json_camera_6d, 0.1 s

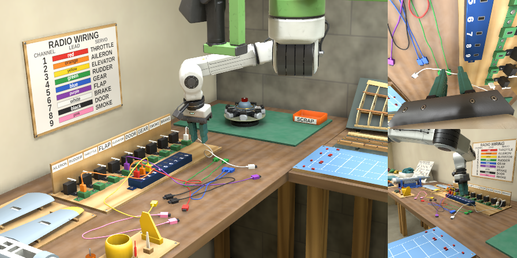R 19 30 2012, 13 87 48, -88 -13 46, 28. Base. Camera 756, -3 -95 -31
{"arm": {"position": [0.019, 0.030, 2.012], "rotation": [-0.464, 0.475, -0.748, -0.877, -0.126, 0.464], "gripper": 0.028}, "base": [0.000, 0.000, 0.000]}

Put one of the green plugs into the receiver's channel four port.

{"arm": {"position": [0.042, 0.048, 2.019], "rotation": [-0.437, 0.575, -0.692, -0.881, -0.119, 0.458], "gripper": 0.028}, "base": [0.000, 0.000, 0.000]}
